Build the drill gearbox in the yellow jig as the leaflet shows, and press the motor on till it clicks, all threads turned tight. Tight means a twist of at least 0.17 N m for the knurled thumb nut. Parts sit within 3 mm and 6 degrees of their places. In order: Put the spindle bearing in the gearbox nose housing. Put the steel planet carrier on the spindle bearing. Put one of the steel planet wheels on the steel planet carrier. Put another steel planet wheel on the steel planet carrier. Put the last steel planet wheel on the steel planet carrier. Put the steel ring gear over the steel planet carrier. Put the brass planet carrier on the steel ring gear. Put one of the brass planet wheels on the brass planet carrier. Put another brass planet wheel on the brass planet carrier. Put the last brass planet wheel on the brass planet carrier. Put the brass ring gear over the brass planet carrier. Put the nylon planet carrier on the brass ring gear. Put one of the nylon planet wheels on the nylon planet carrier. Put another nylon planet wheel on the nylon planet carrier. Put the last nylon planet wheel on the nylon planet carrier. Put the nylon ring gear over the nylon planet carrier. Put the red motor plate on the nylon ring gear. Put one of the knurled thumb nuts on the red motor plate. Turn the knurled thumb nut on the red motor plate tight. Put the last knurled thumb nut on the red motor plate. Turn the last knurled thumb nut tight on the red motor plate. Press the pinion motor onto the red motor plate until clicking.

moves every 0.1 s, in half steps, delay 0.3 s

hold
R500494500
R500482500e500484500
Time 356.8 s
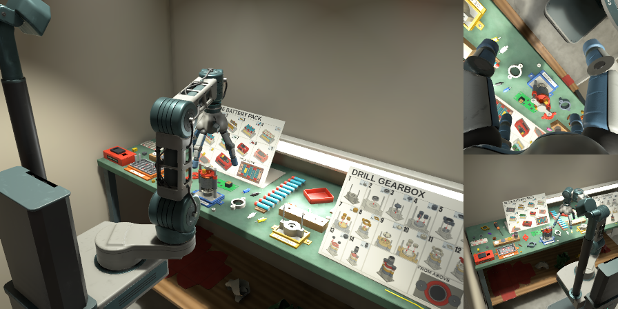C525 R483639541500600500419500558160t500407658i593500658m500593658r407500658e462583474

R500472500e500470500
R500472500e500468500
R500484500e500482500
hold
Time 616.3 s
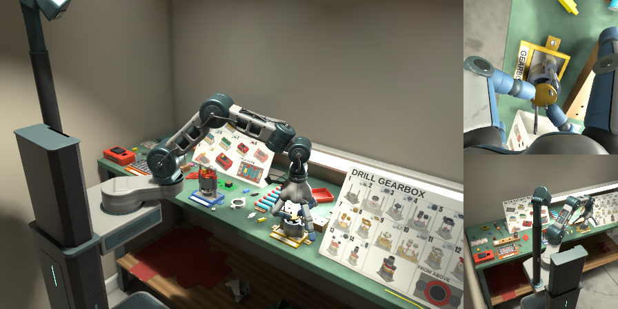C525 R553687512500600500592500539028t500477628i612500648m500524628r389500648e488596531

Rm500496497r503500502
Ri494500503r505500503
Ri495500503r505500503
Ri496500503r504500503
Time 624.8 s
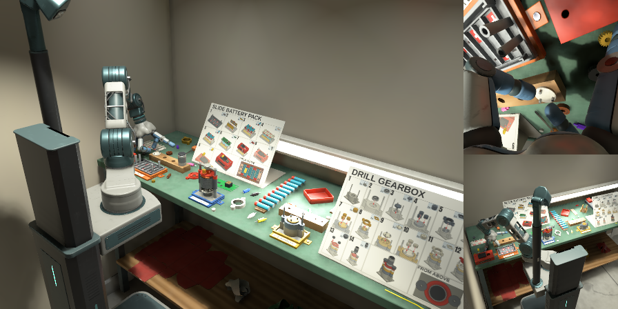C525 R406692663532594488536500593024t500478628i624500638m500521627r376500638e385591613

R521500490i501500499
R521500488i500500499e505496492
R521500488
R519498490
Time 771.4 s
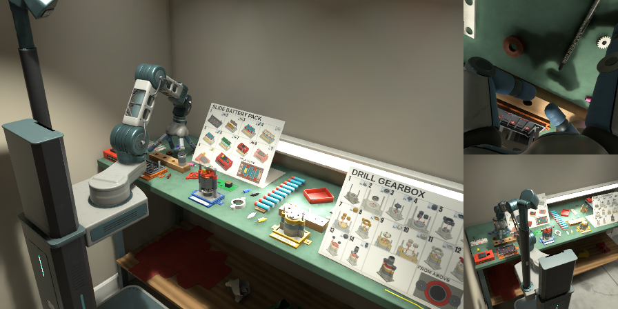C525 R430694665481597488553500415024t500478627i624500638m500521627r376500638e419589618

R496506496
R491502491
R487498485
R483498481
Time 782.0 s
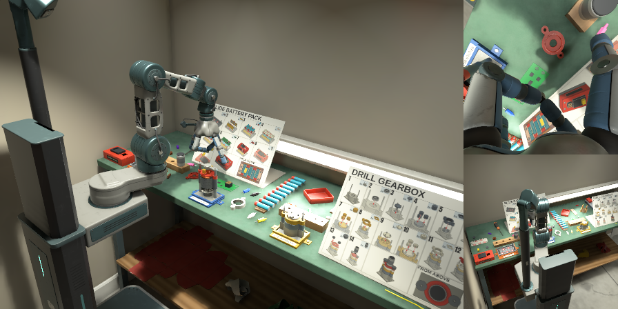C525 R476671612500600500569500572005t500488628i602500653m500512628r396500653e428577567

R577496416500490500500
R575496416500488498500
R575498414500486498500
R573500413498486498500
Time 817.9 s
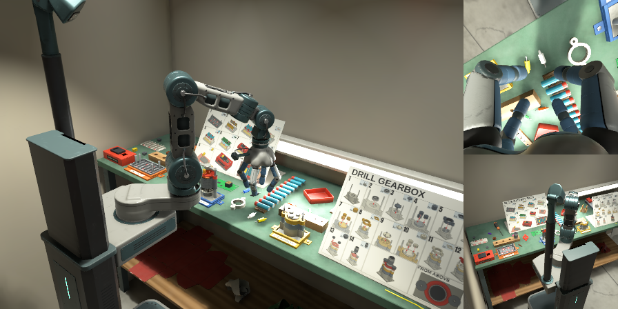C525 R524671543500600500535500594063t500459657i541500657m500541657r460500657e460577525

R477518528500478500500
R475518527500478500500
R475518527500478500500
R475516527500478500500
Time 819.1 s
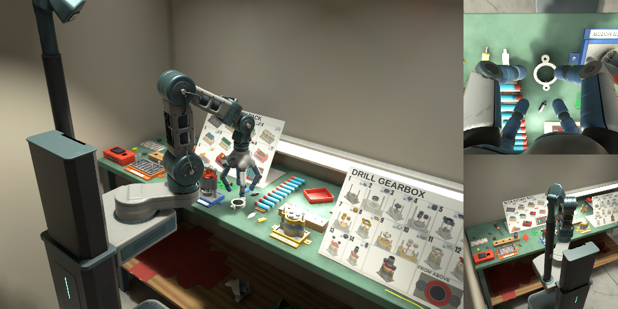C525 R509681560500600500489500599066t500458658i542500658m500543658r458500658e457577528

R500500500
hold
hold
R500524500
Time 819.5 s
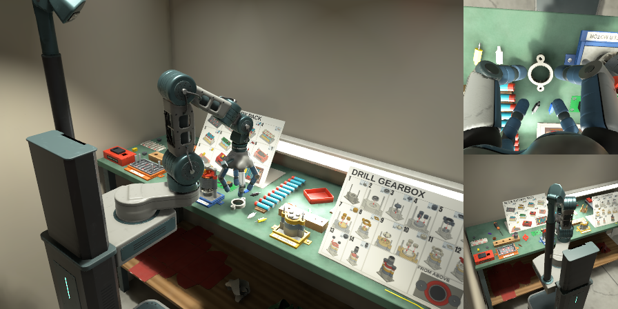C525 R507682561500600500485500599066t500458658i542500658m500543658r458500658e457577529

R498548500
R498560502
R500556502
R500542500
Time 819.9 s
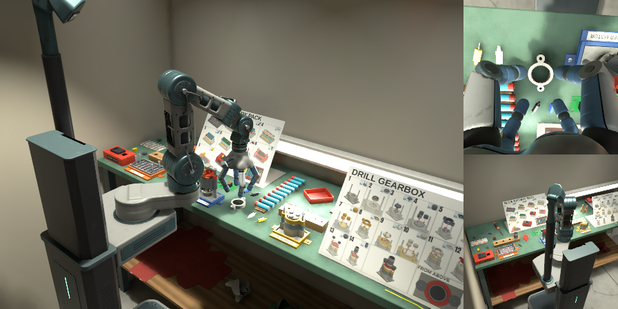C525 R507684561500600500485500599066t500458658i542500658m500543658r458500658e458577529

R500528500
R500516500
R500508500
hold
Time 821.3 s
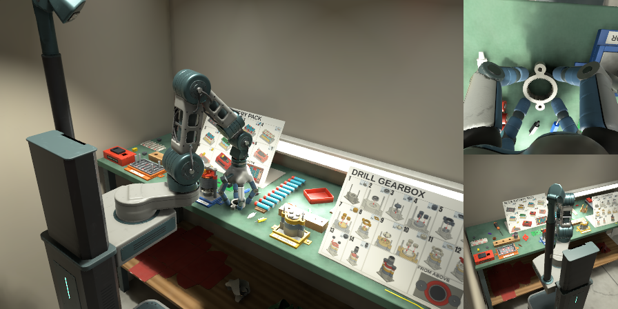C525 R507698561500600500485500599058t500462658i538500658m500539658r462500658e468578536

Rt500503498i495500498m500495498r505500498
Rt500507497i490500496m500490496r511500496
Rt500512496i485500494m500484494r517500494
Ri484500494
R500498500i485500495
R500492500t500510497
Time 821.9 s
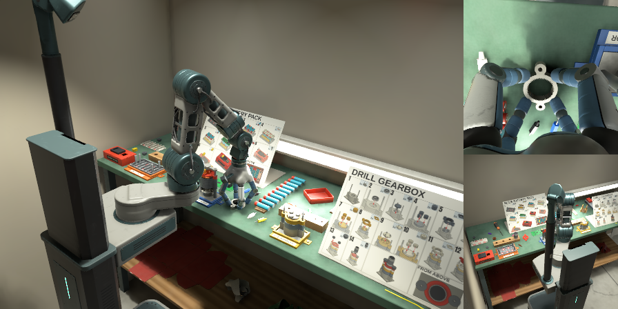C525 R507698562500600500485500599052t500465657i535500657m500536657r464500657e467578536

R500486500
R500480500
R500472500
R500462500
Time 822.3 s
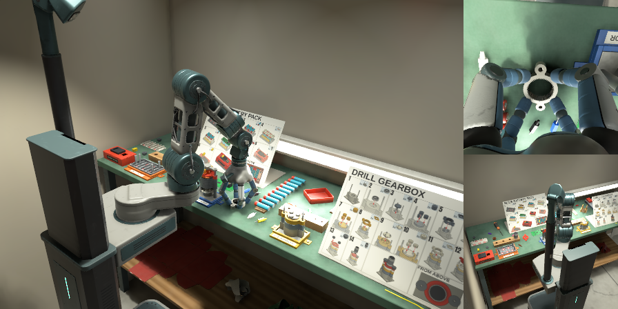C525 R507697561500600500485500599051t500465657i534500657m500535657r464500657e467578536

R500454500
R500452500
R500464500
R500482500500500500500
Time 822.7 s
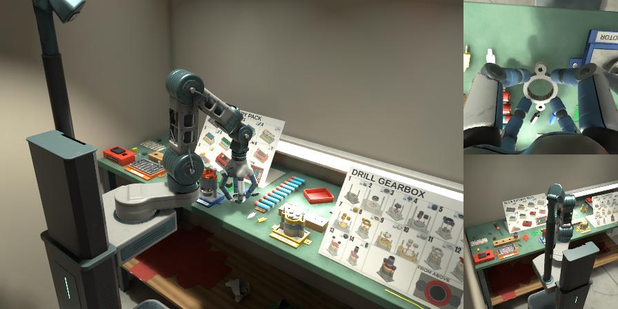C525 R507690561500600500485500599051t500465657i534500657m500535657r464500657e462578533

hold
hold
hold
R509492489500510500500
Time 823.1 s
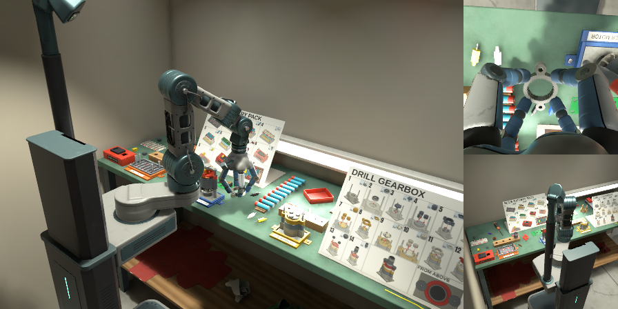C525 R507684561500600500485500599051t500465657i534500657m500535657r464500657e457577529

R521484476500522500500
R534474464500536500500
R543466455500544500500
R552458446500554500500
R559454438500562500500
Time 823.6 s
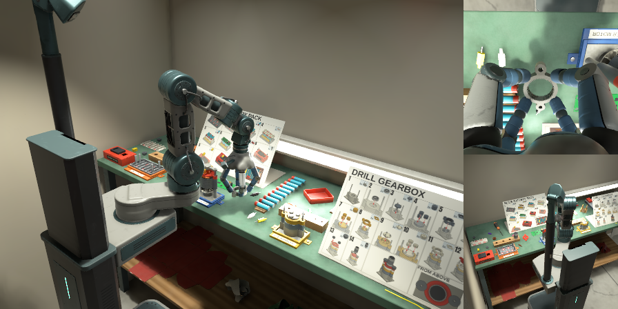C525 R509682559500600500492500600051t500465657i534500657m500535657r464500657e457577529

R561454436500564500500
R561458436500564500500
R561462436498564500500
R562464434498564500500
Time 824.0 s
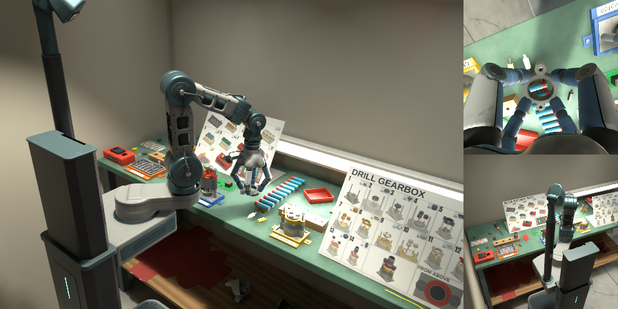C525 R520674548500600501530499596051t500465657i534500657m500535657r464500657e458577527

R562470434500562500500
R562480434500562500500
R560492436500560500500
R557500440498558500500
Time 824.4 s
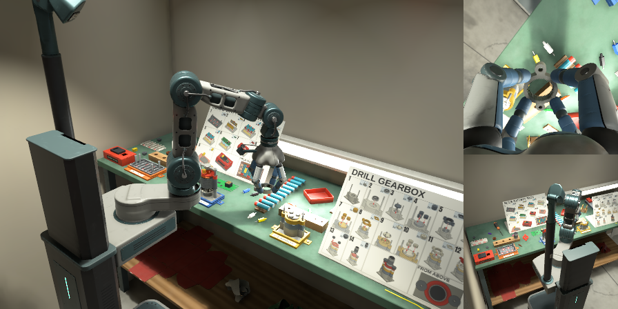C525 R533665535500600500570500572051t500465657i534500657m500535657r464500657e465578526

R548508445498550498500
R541514454500540498500
R530516465500530498500
R521514476500522500500m499484494
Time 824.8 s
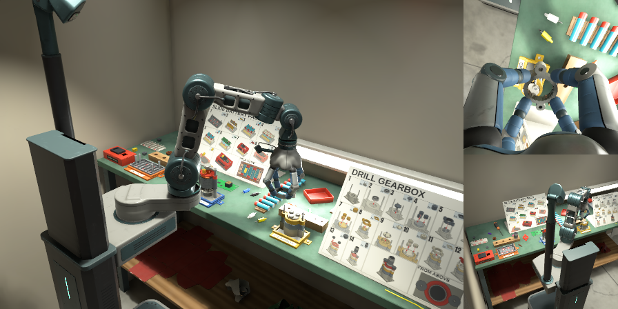C525 R545663522499600500594501535051t500465657i534500657m500535657r464500657e476579523

R509508489
hold
R500500500498500498500m499484494
Rm499485494
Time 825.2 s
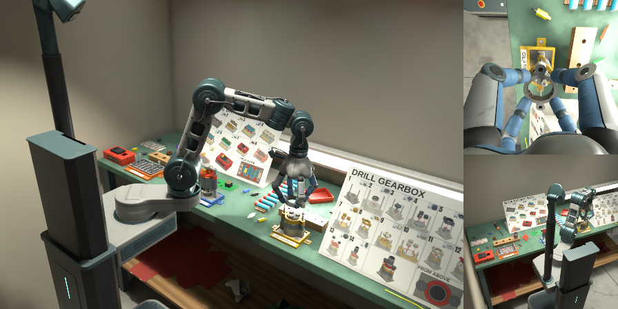C525 R552666514499600501599501511051t500465657i534500657m500535657r464500657e483582520

Rm499485494
Rm499485495
R500504502m499485495
R500514504m499485495
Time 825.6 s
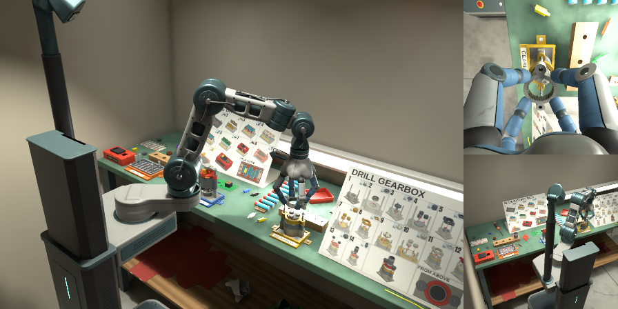C525 R553666513500600500600500510051t500465657i534500657m500535657r464500657e483582520

R500520504m499485495
R500518502m499485495
R500512500m498485495
R500510500m498485495
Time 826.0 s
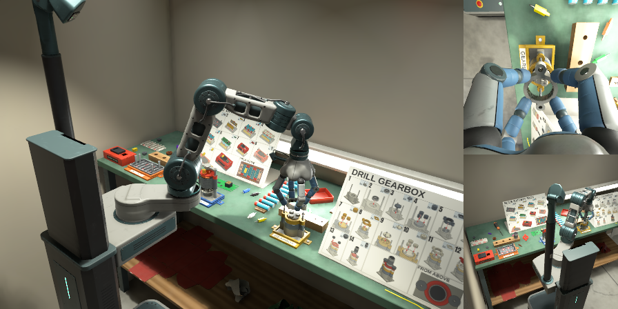C525 R553668514500600500599500510051t500465657i534500657m500535657r464500657e484582521

R500506500m498485495
Rm498485495
R500500500m498485495
Rm498485495r516500494
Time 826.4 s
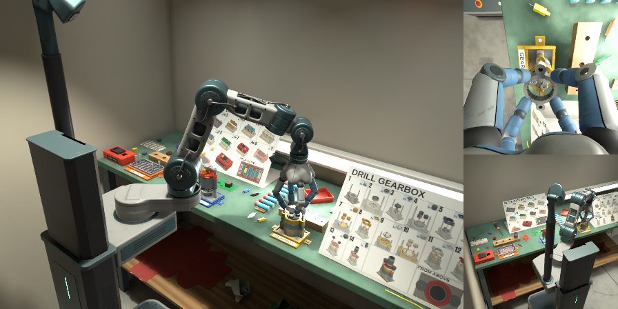C525 R553671514500600500600500510051t500465657i534500657m500535657r464500657e485582521

Rm498485495
R500500500m498485495
R500508500m498485494
R500518500m498485494
R500524500m498485494
R500524500m498485495
R500520500m498485495
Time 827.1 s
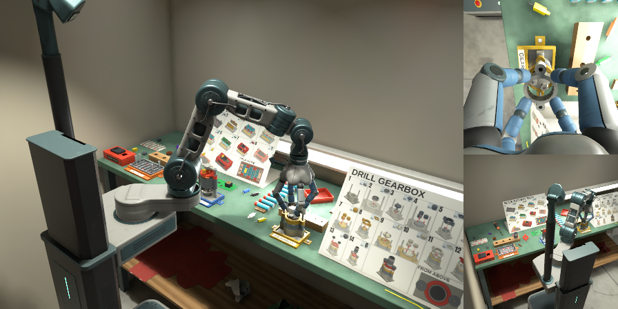C525 R553672514500600500599500510051t500465657i534500657m500535657r465500657e485582521

R500516500m498485495
R500510500m498485495
R500506500m498485495
Rm498485495
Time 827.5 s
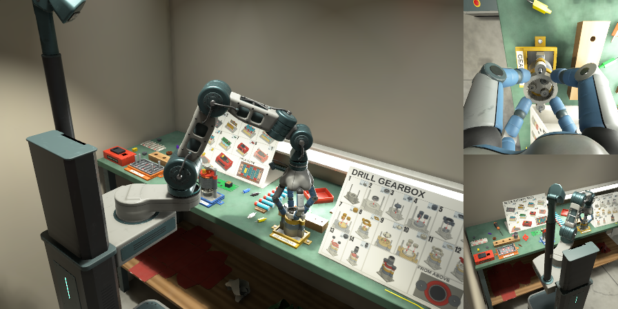C525 R553677514500600500599500510051t500465657i534500657m500535657r465500657e487583520

Rm498485495
Rm498485495
Rm498485495
Rm498485495
Rt500505499i492500498m499492498r508500498
Rt500501500i499500500m500499500r499500500
Rt500498500i502500500m500502500r498500500
Rt500496500i504500500m500504500r496500500
Rt500494500i507500500m500506500r495500500
Rt500495500
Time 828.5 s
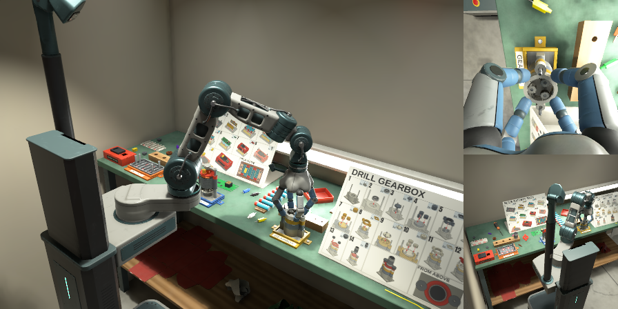C525 R553678514500600500599500510052t500465657i535500658m500536657r464500657e487583520

hold
hold
R500498502
R500494502
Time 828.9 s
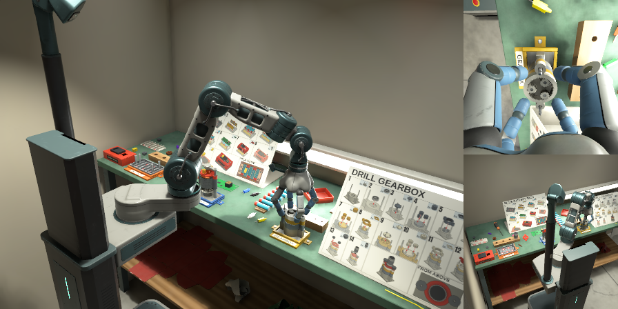C525 R553678514500600500599500510063t500459658i541500658m500541657r459500657e487583520

R500486500
R500476500
R500460500
R500440500
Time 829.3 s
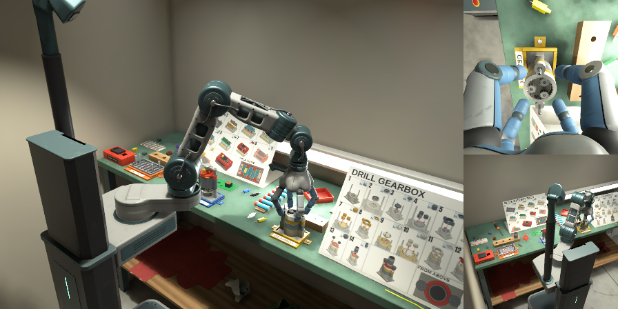C525 R553677514500600500599500510066t500458657i543500658m500542657r458500658e487583521

R500444500
R500470500
R500494500
hold
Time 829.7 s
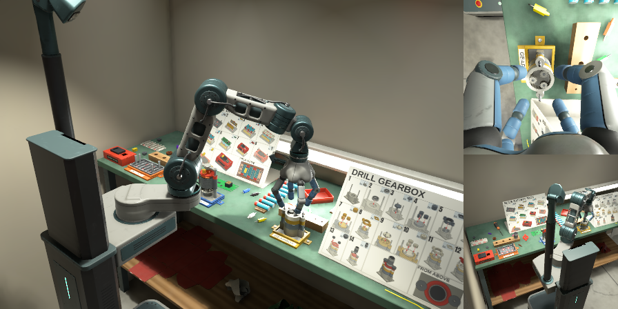C525 R553668514501600500599499510066t500458657i543500658m500542657r458500658e484582521

hold
R488498515500494500500t500505500i494500500m500495500r505500500
R476498532500490500500
R464496552500484500500t500505500m500495500r505500500
R454494565500478500500t500501500i499500500m500498500r501500500
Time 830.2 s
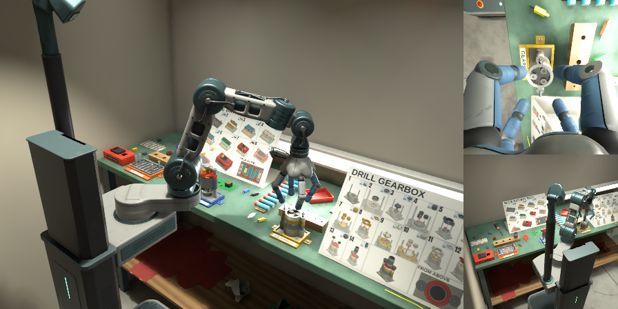C525 R553666514500600500599500510066t500458657i543500658m500542657r458500658e483582521

R445494580500472502500t500504499i494500498m500495498r506500498
R437494592500470502500t500502500i497500500m500497500r503500500
R435494597500468500500t500503499i494500499m500495499r505500499e445490522
R435496595502468500500t500506498i490500497m500490497r510500497e448494518
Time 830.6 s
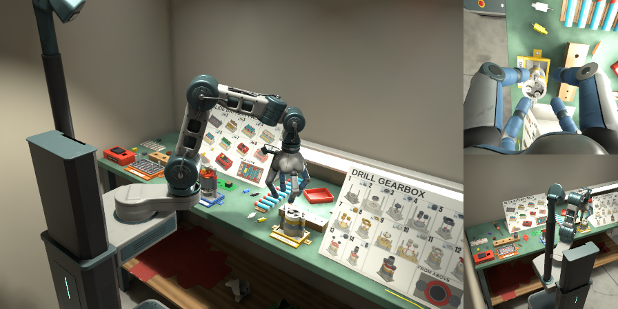C525 R546665523501600500598499521055t500463657i537500658m500537657r463500657e476579525

R437498594502468502500t500502500i498500500m500498500r502500500e454496519
R437498598500470502500t500498501i504500501m500503501r497500501
R437500598500470502500
R435502595500468500500
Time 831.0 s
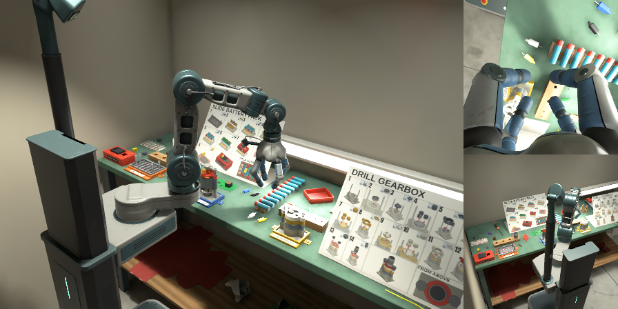C525 R532664543501600500590499543045t500467656i531500656m500531656r469500656e464577530

R435504593502468500500m500502501
R435506593502470502500
R431510593500470502500
R431512591500470500500
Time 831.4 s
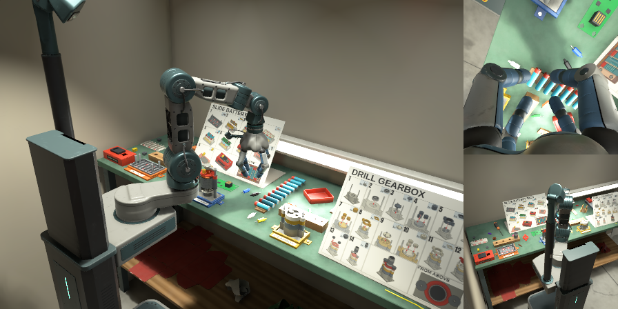C525 R519664563500600500579500562049t500466657i534500657m500534657r466500657e456577535

R428514588502470500500
R426516586502468500500
R424522582500470502500
R421526580500470502500
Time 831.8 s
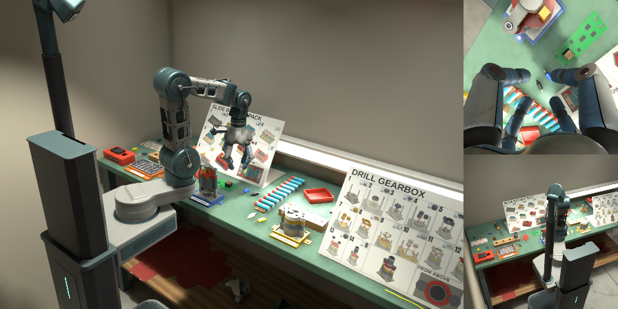C525 R505666582500600499563500578051t500465657i534500657m500535658r466500657e451577540

R419530577502470500500
R418530571502472500500
R418532563502474500500
R423534558500476500500
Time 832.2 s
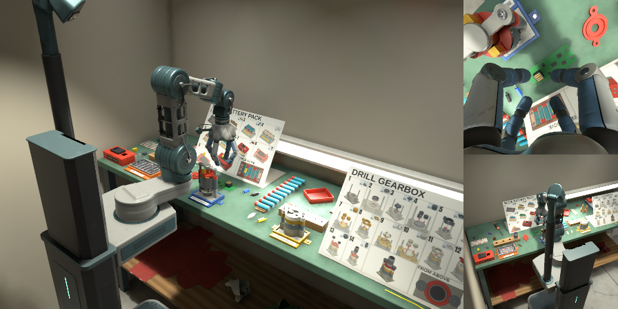C525 R489670600500600499544501590051t500465657i534500657m500535658r466500657e449577546

R432532547500478500500
R441528538502482500500
R455520525502488502500
R468514517502492502500
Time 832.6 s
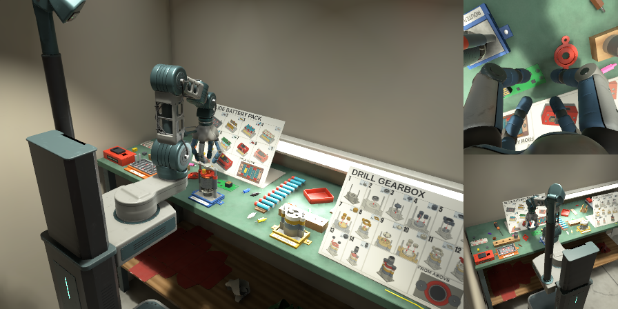C525 R472677614500600500526500597051t500465657i534500657m500535658r466500657e447577555

R485508510
R496504502500498500500
hold
hold
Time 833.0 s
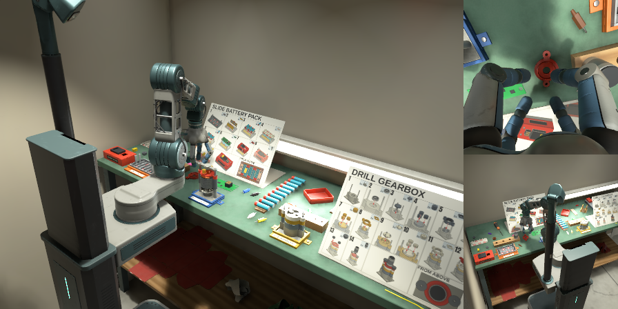C525 R462682620500600500516500599051t500465657i534500657m500535658r466500657e445578561

hold
R496514504
R493530505
R491552507
R493562505
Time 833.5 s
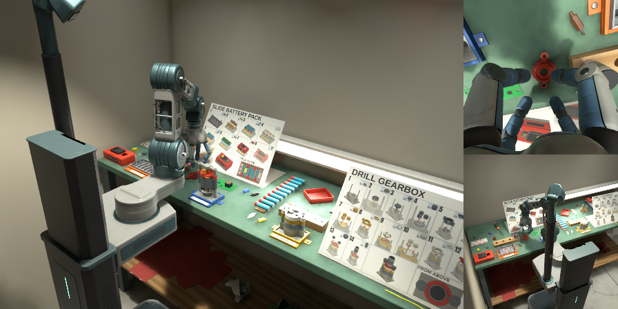C525 R461682620500600500515500599051t500465657i534500657m500535658r466500657e445578562

R496550504
R498530500
R500516500
R502510500
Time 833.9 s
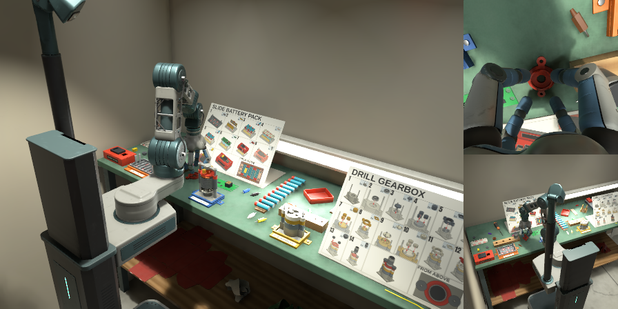C525 R459692621500600500516500599051t500465657i534500657m500535658r466500657e446579569

hold
hold
hold
Rt500504500i496500500m500495500r504500500
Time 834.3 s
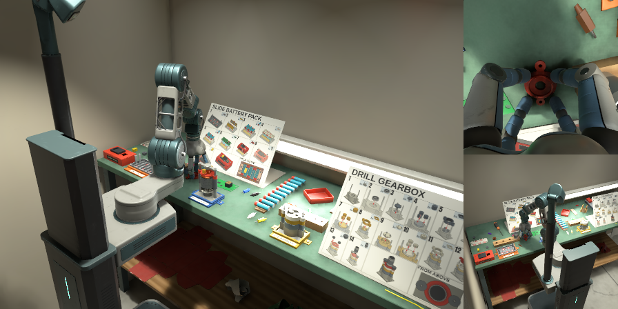C525 R459697622500600500516500599051t500465657i534500657m500535658r466500657e447580573

hold
Rt500504500i496500500m500495500
Rt500504500i496500500m500495500r504500500
Rt500504500i496500500m500495500r504500500
Rt500504500i496500500m500495500
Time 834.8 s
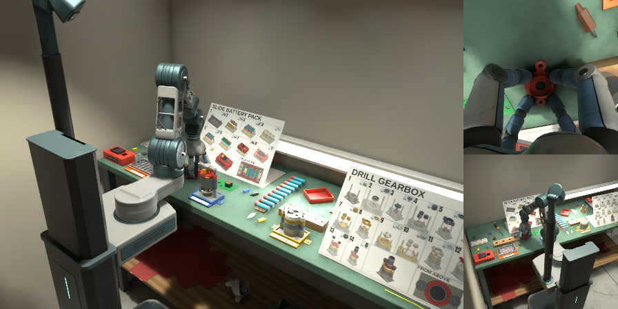C525 R459697621500600500516500599045t500468657i532500657m500532658r468500657e447580573

Rt500499500i496500500m500499499r504500500
Rt500499500i501500500m500500499r504500500
Rt500502500i499500500m500497499r501500500
Rt500507498i491500497m500490497r507500497
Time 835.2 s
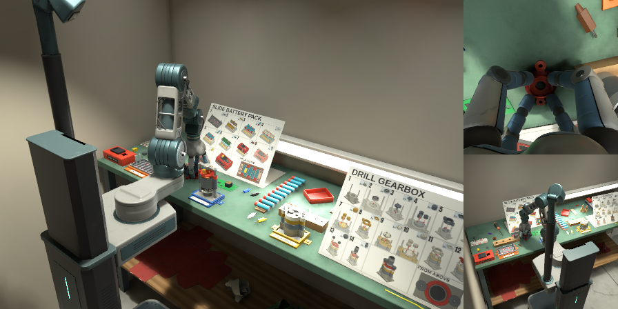C525 R459697621500600500516500599037t500471658i528500658m500527658r473500657e447580573

hold
Rr507500497
Rt500504499i494500498m500494498r505500498
Rt500503499i494500498m500494498r505500498
Rt500504499i493500497m500492497r506500498
Rt500504498i492500496m500491496r507500497
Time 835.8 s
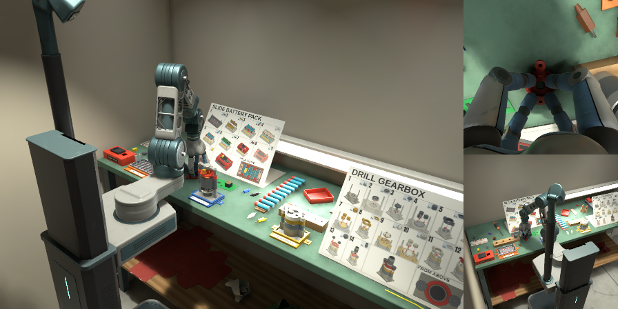C525 R459697621500600500515500599025t500477656i522500656m500521656r478500655e447580573

R500500500t500505498i491500496m500490496r508500497
R500496500t500506498i490500495m500489495r510500496
R498488500t500507497i488500494m500488494r511500495
R498480500i487500494m500486494r512500494
R500472500t500508496i486500493m500485493r513500493
R502462500t500509496i485500493m500484492r514500493
R502454500
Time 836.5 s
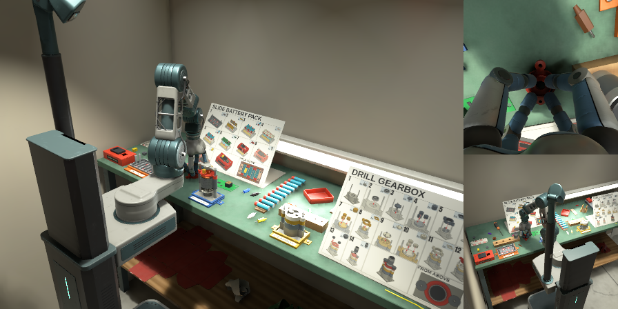C525 R459695621500600500516500599025t500477656i522500656m500521656r478500656e447580572

R500452498
R500464500
R500482500
hold
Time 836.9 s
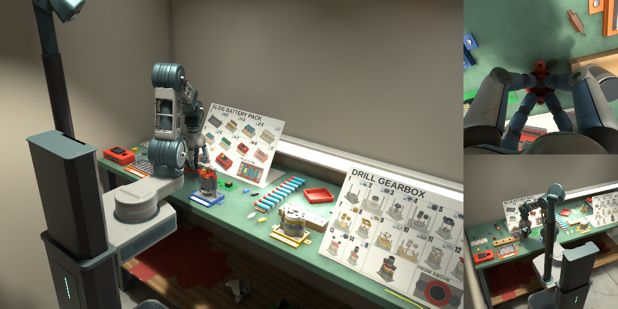C525 R459687621500600500516500599025t500477656i522500656m500521656r478500656e445578566

hold
R513494491500504500500
R530486481500508500500
R548480469500514500500
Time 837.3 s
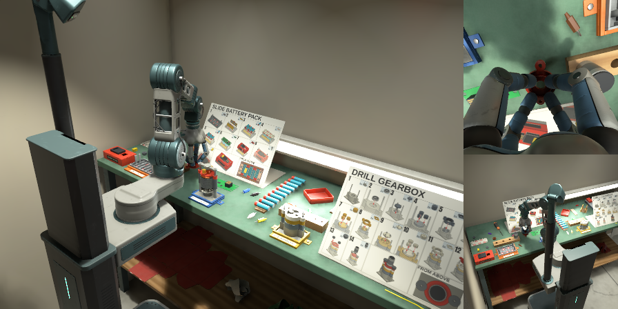C525 R459683621500600500516500599024t500477656i522500656m500521656r478500656e444578563

R559476460500518500500
R570472450500522500500
R579470440500526500500
R582470433500528500500
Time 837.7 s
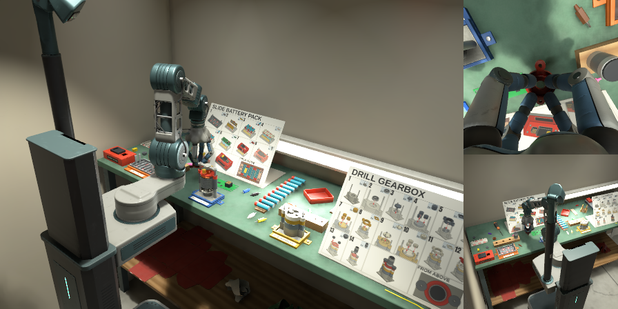C525 R466680617500600500523500597024t500477656i522500656m500521656r478500656e446578559

R578472430498528500500
R577474428498528500500
R575476428498528500500
R573476426500528500500
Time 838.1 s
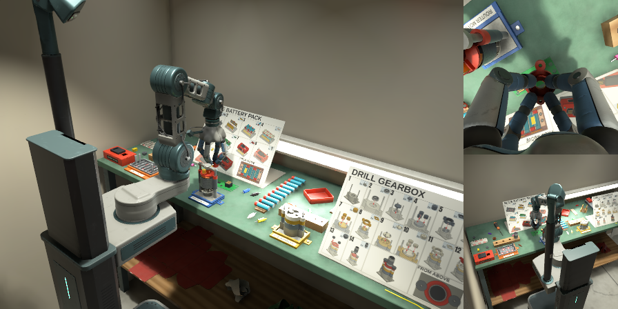C525 R483674604500600501540499591024t500477656i522500656m500521656r478500656e448577550

R571478423500528500500
R569480419500528500500
R569480419498528500500
R568482417498528500500
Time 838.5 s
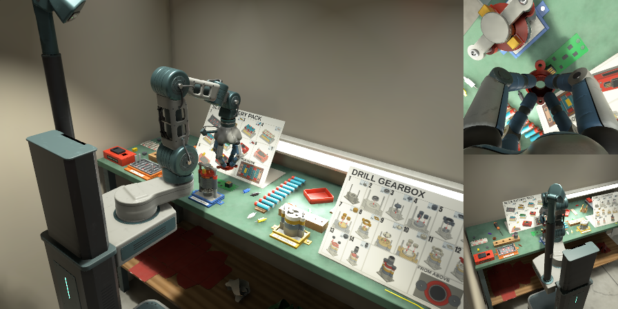C525 R498669589499600501558500581024t500477656i522500656m500521656r478500656e450577542

R566484417498528498500
R564484415500528498500
R564484415500528500500
R564488415498528500500
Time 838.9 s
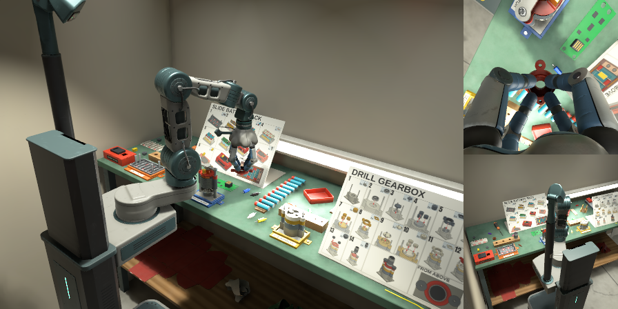C525 R513665572499600500574500568024t500477656i522500656m500521656r478500656e453577538

R562490412498528500500
R562492412500528500500
R560494410500528500500
R560498410498528498500
